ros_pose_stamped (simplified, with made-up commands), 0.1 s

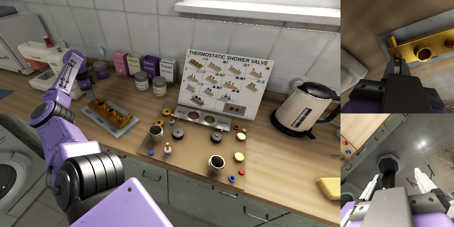R 354 -234 268, 0 0 -100, 0 -100 0, 94. L 226 821 75, 0 0 -100, -31 -95 0, 18. Base. Head 47 46. Camera 105 60 603, 47 51 -72, 74 -68 0
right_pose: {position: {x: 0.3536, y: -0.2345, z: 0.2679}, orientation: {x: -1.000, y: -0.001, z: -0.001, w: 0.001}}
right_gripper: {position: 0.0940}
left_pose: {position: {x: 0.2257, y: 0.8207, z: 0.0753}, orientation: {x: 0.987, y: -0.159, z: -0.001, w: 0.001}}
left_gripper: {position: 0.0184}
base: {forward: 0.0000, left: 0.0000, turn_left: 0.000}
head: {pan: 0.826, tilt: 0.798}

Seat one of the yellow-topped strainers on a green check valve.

right_pose: {position: {x: 0.3536, y: -0.2346, z: 0.2679}, orientation: {x: -1.000, y: -0.001, z: -0.001, w: 0.001}}
left_pose: {position: {x: 0.2265, y: 0.8202, z: 0.0751}, orientation: {x: 0.987, y: -0.159, z: -0.001, w: 0.001}}
left_gripper: {position: 0.0294}
